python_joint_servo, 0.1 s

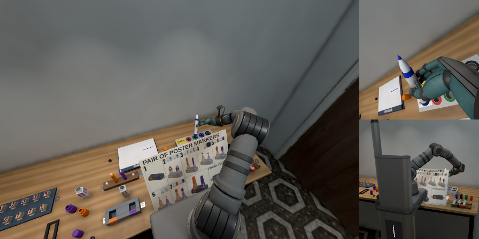R joints 53 49 10 83 53 71 -8, 492 -174 182, 9 98 -19, 74 -19 -65, 15, tips 11 26 104, 20 53 105, 5 54 105. Torso joints 586. Base. Camera 16 127 763, 67 -27 -69, -38 -93 0
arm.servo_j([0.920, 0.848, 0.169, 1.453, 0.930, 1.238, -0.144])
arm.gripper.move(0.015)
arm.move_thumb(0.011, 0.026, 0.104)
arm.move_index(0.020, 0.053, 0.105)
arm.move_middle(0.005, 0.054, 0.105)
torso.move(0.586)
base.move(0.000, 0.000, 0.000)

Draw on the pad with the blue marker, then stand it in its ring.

arm.servo_j([1.034, 0.947, 0.222, 1.401, 0.968, 1.263, -0.496])
arm.gripper.move(0.000)
arm.move_thumb(0.012, 0.036, 0.101)
arm.move_index(0.020, 0.049, 0.103)
arm.move_middle(0.005, 0.049, 0.103)
